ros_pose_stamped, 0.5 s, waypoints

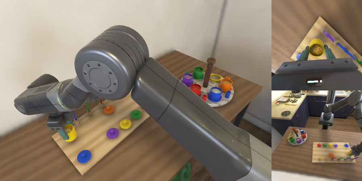R 638 351 71, 0 -1 -100, 85 -53 0, 52. Base. Camera 99 313 631, 68 -36 -64, -52 -85 -7
pose: {position: {x: 0.6378, y: 0.3512, z: 0.0711}, orientation: {x: 0.875, y: 0.484, z: -0.002, w: 0.003}}
gripper: {position: 0.0517}
base: {forward: 0.0000, left: 0.0000, turn_left: 0.000}

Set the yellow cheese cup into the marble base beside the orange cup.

pose: {position: {x: 0.6749, y: 0.2343, z: 0.1768}, orientation: {x: 0.875, y: 0.484, z: -0.002, w: 0.002}}
gripper: {position: 0.0497}
base: {forward: -0.0001, left: 0.0001, turn_left: 0.000}
